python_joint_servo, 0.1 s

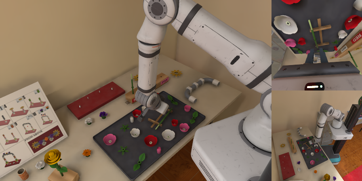R joints -38 56 119 -77 37 -4, 464 152 813, 32 -50 -81, 88 47 5, 19. Torso joints 596. Base. Camera -202 500 1553, 73 -24 -63, -36 -93 -6
arm.servo_j([-0.668, 0.977, 2.074, -1.350, 0.645, -0.061])
arm.gripper.move(0.019)
torso.move(0.596)
base.move(0.000, 0.000, 0.000)

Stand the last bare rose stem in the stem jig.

arm.servo_j([-0.704, 1.046, 2.056, -1.411, 0.694, -0.041])
